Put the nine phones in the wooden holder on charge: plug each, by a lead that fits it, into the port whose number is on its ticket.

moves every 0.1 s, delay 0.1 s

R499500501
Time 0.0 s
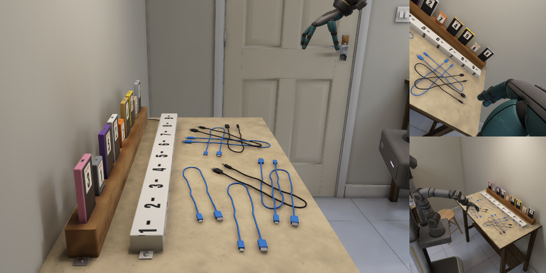C519 R590532557500600500403500524080t513490603i518589604m503590605e677490504

R499497501
R499490501e500491500
R500481501e500482500
R500474501e500475500
R500472501e500473500
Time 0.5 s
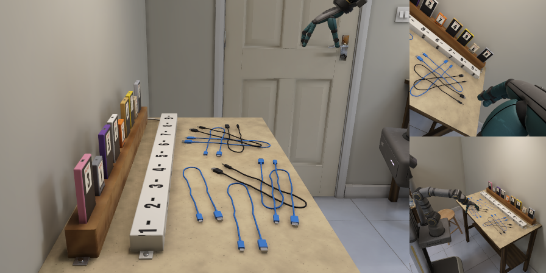C519 R590529557500600500403500524080t513490603i518589604m503590605e677488504

R499474500e500473500
R499482500e500478500
hold
hold
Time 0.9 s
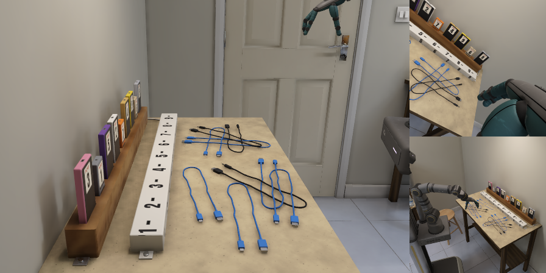C519 R590521557500600500403500525080t513490603i518589604m503590605e677479504

hold
hold
B501502501
B505508504
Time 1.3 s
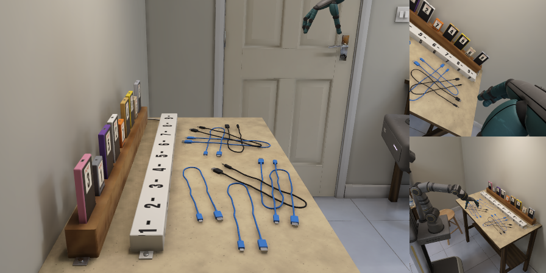C519 R590520557500600500403500524080t513490603i518589604m503590605e677478504

B510516508
R497500499 B515525512
B520533517
B524540521
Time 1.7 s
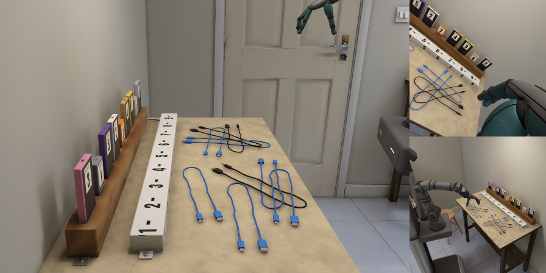C519 R580520546500600500402500521080t513490603i518589604m503590605e668477495

B528546523
B530551525
B532555528
B534558529
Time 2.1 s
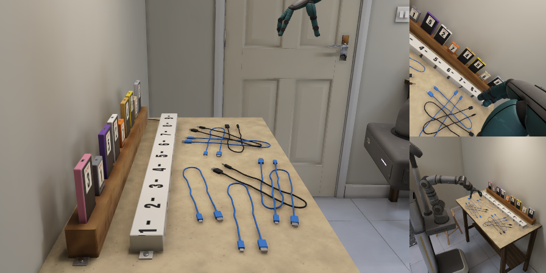C519 R563520524500600500401500515080t513490603i518589604m503590605e656478482

B535559529
B535559529
B534557529
B532554528
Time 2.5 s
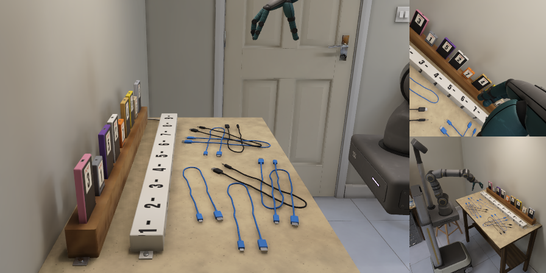C519 R542520492500600500400500506080t513490603i518589604m503590605e638478459

B529550525
B526545522
B523538519
B519530516
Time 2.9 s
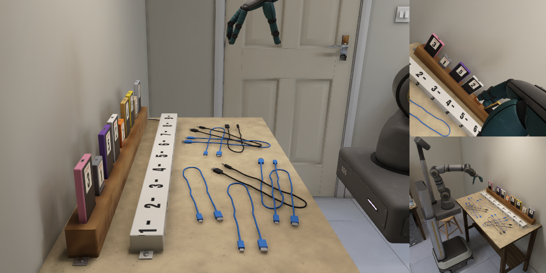C519 R526520464500600500400500498080t513490603i518589604m503590605e625478438

B514523512
B509515507
hold
hold
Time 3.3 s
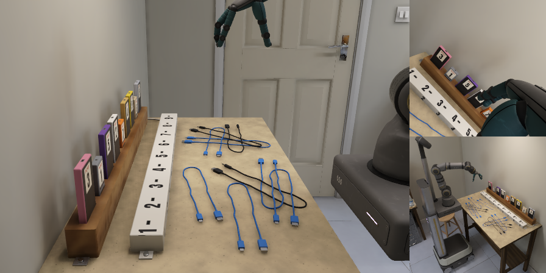C519 R520520452500600500400500495080t513490603i518589604m503590605e618477427

hold
hold
hold
hold
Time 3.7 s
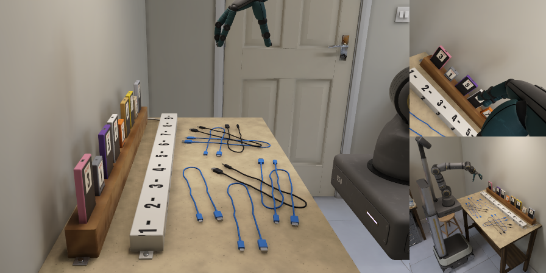C519 R521520453500600500400500495080t513490603i518589604m503590605e619478427

hold
Rm500499500
Ri498500500m500487500
Ri497500500m500460488
Ri496500500m501454471
Ri497500500m502465461
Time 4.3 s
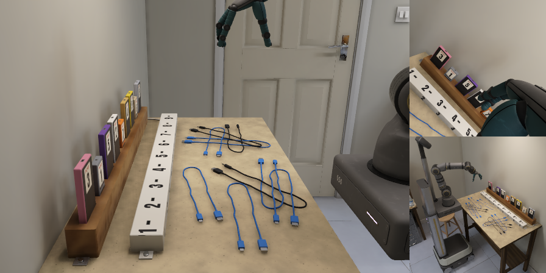C519 R521520453500600500400500495078t513490603i516589604m503572604e619478427

Rm502484469
Ri499500500m501495484
hold
hold
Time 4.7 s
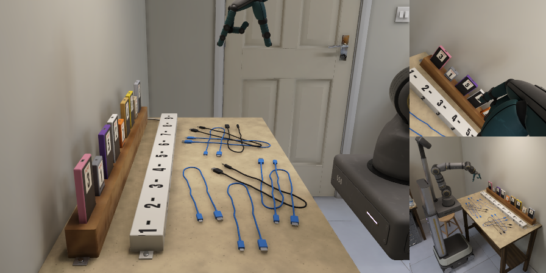C519 R521520453500600500400500495060t513490603i513589604m505537563e619478427

R495513497494508490500t500505501i500495501
R492525493488515481500t500509500i500490499
R489535490485522474500t500511495i500489495
R488538489486525471500t500513489i500488488
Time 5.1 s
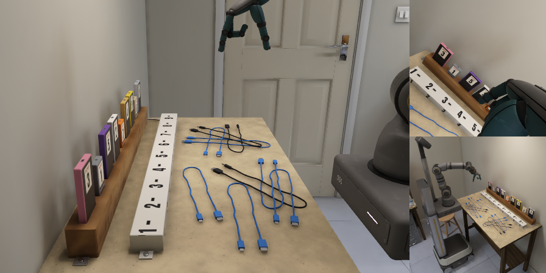C519 R520523452509599494400509502053t513494604i513583605m505536563e614477428

R489539489488528471500t500512487i500489488
R490539489490529472500t500511491i500490492
R491539489493531473500t501511495i501490497
R491538488496532473500t501510498i501495499
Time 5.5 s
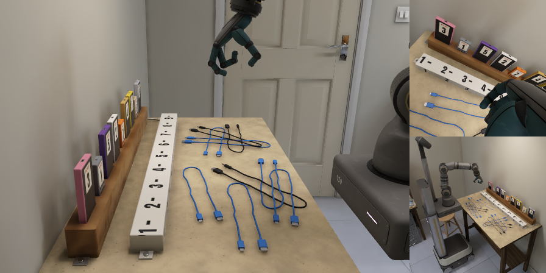C519 R517536447535589473414543527029t513510592i513567592m505536563e599476432

R492537489498533474500t501504499i501495500
R492537489500533475500t500501500i500495500
R493536489503534476500i500496500
R493536489505534477500t500501500
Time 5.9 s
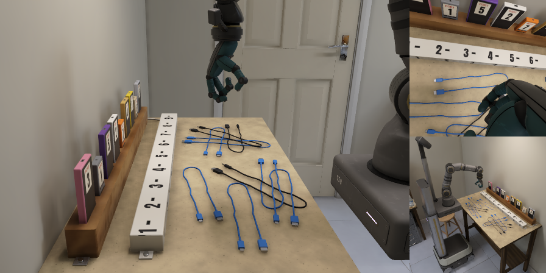C519 R515548443547575454446566552018t514518590i514560591m505536563e584479436

R494535489507535478500t500502500
R494534489509535480500t500503499i501496499m500500499
R495533489511535481500t500502500i500499500m500501500
R495533489513535482500t500502499i500498499m500500499
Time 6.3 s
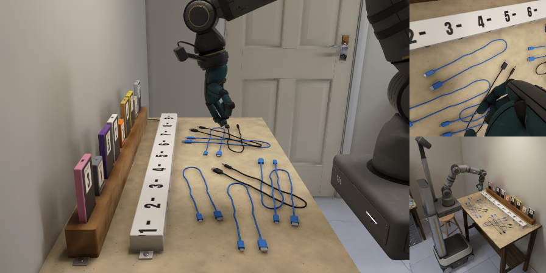C519 R513561438543566439495569572013t514520590i515556591m505536562e568487437

R496532488514535483500t500501501i499502501m500500501
R496531488515535484500
R495531488516535485500
R496530488517535486500
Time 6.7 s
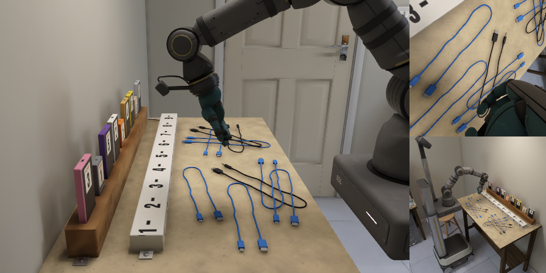C519 R511571434532569435533556576013t514521591i514557592m505537563e561492435

R496530489518535486500
R497530490519535487500
R497530491520535487500
R497530491521534487500
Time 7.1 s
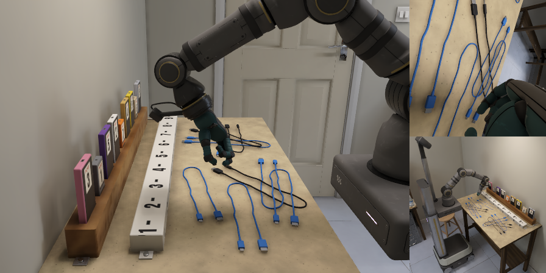C519 R509581430518578440570533564013t514521591i514558592m505537563e554499432

R498530492521534487500
R499530494521532488500
R499531496518527490500
R500530498514521492500
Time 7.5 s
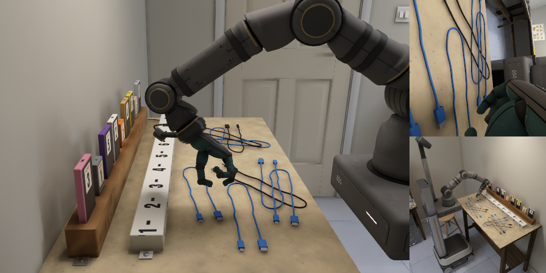C519 R508592428510589455593508536013t514521591i514558592m505537563e548508429

R500522498509513495500
hold
hold
hold
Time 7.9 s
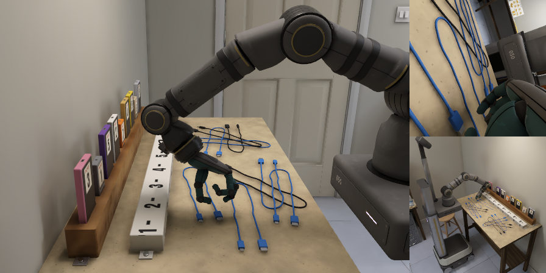C519 R508600427509593465598498518013t514521591i514558592m505537563e544514427

hold
R503505503500499500500
R505511505500498500500
R505514504
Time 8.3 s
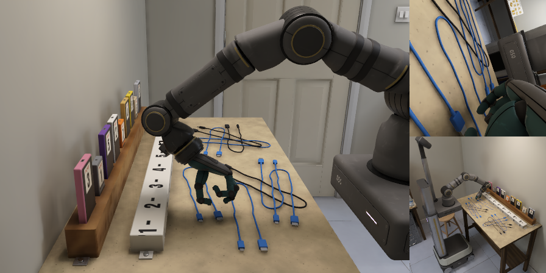C519 R509602428509593465598498519013t514521591i514558592m505537563e544515427

R503514503
R502513501
R501512501
R501510501
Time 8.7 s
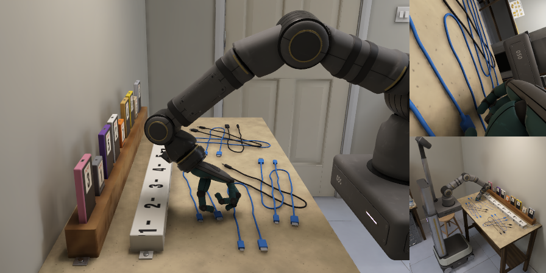C519 R510606428509593465598498520013t514521591i514558592m505537563e543516427

R502507501
R503504501
R503504501
R502503500
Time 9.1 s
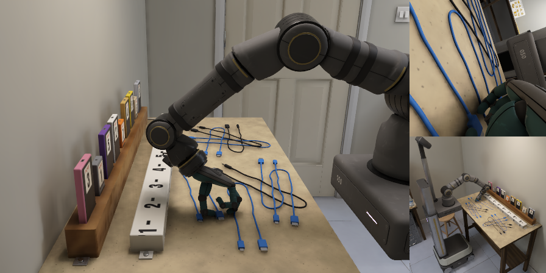C519 R510608429509593465598498520013t513521591i514557592m505537563e543517427

Rt501500500
hold
Rt502499500i500501500
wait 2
Ri500502501
Rt501504501i500496501
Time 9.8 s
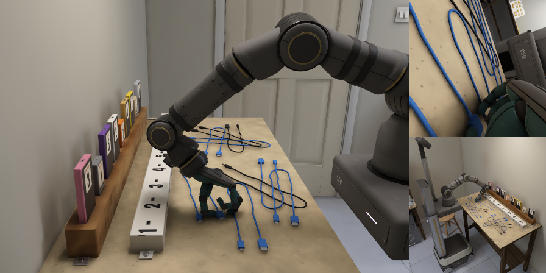C519 R511608429509593466598498520013t514521590i514557591m505537563e543517427

hold
hold
Rt501503501i501496501
Ri501496500
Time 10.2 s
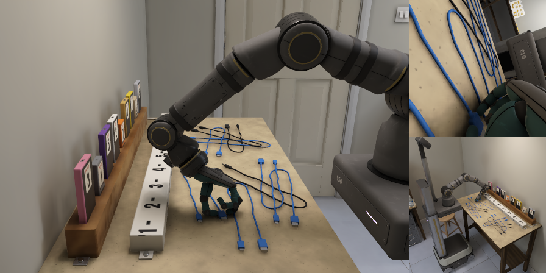C519 R511608429509593466598498520008t514524590i515554591m505537563e543517427

Rt501502500i501496500
hold
Rm500500499
Rt501504498i500496498m500500497
Rt501506497i501494497
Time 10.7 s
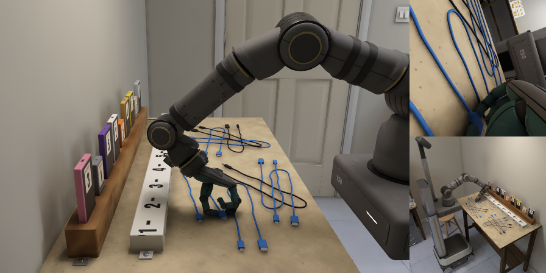C519 R511608429509593466598498520006t514525590i515552591m505537563e543517427

Rm500500497
Rt501506498i501493498m500500497
hold
Rm500500497
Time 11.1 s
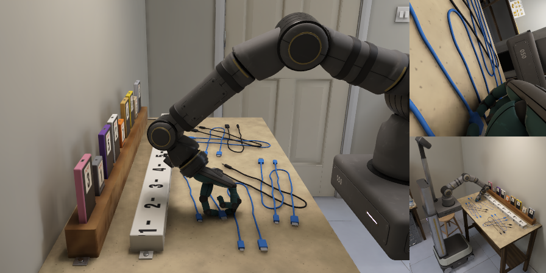C519 R511608429509593466598498520005t514526589i515551590m505537558e543517427

hold
hold
R499492501499499502500t501509496i501491496m500500498
R499482501500497506500i502490496m500500498
R499477502501493516500t501509497i501491496m500500498
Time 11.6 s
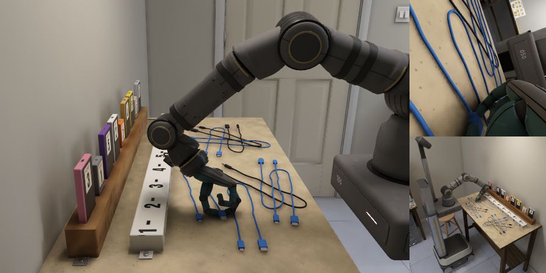C519 R511607429508593465598499520005t514526590i515551591m505537555e543517427

R500478502502488526500t501505498i501494497m500501498
R499482502502484533500t501504499i501495498
R498484503503481536500t501506498i501494497
R497485504503479536500
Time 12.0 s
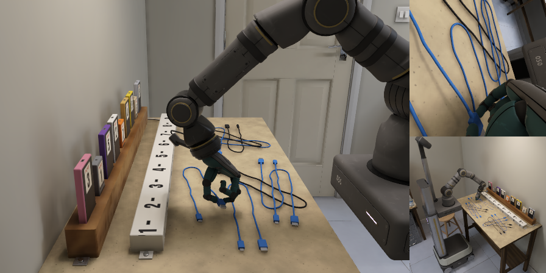C519 R509600429481592466588531536005t515526590i515550591m505538553e555498425

R495486506503478536500t501508496i502493496
R492486507503477536500t501509496i502492496
R490487508504477536500t501510496i502491495
R487488510505477535500i501490495
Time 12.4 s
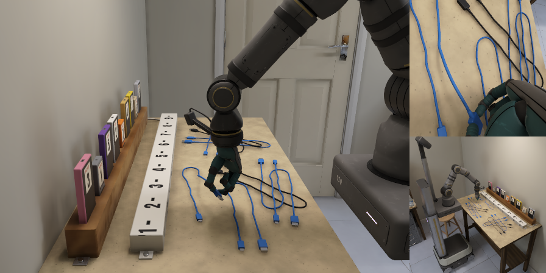C519 R507596431457582461561558555005t515526590i516550591m505538553e566488425

R485489511507478535500t501511495i501489494
R483490511509481534500
R483492511512485533500
R483493509515490531500
